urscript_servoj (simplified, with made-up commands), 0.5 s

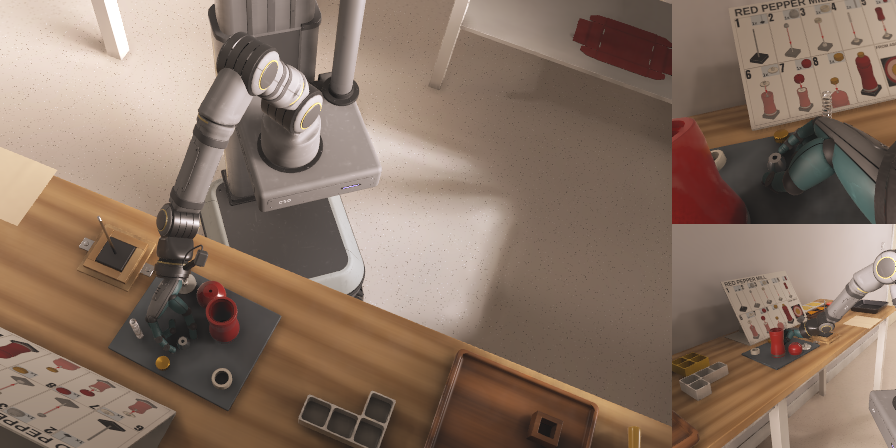R joints 57 21 7 116 123 28 -75, 478 -323 18, 77 28 -57, 35 -94 0, 19, tips 14 17 105, 13 61 105, 5 37 63. Torso joints 387. Base. Camera 918 -269 1265, -42 21 -88, 29 95 8
servoj([0.9948, 0.3740, 0.1277, 2.0231, 2.1408, 0.4854, -1.3091])
rq_move(194)
set_thumb([0.014, 0.017, 0.105])
set_index([0.013, 0.061, 0.105])
set_middle([0.005, 0.037, 0.063])
set_torso([0.387])
set_base([0.000, 0.000, 0.0000])

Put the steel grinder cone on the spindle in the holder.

servoj([0.9946, 0.3734, 0.1269, 2.0254, 2.1424, 0.4845, -1.3111])
rq_move(233)
set_thumb([0.013, 0.026, 0.105])
set_index([0.013, 0.053, 0.106])
set_middle([0.006, 0.037, 0.063])
set_base([0.000, 0.000, -0.0001])
